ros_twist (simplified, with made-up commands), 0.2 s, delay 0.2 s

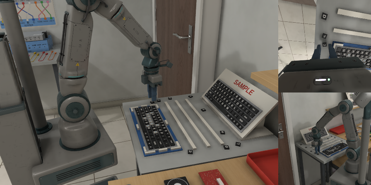R 416 39 32, 0 0 -100, -2 -100 0, 26. Base. Camera -25 -799 518, 37 82 -44, 90 -43 -5

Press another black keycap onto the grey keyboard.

twist: {linear: {x: 0.000, y: 0.000, z: -0.018}, angular: {x: 0.00, y: 0.00, z: 0.00}}
gripper: {position: 0.026}
cmd_vel: {linear: {x: 0.000, y: 0.000}, angular: {z: 0.00}}
